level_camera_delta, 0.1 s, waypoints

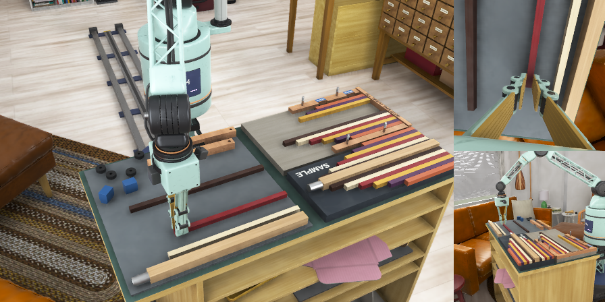R -121 887 839, 0 100 0, 44 0 -90, 14. Camera 927, 0 61 79, 100 0 0

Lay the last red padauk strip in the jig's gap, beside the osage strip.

R501488501500500500494
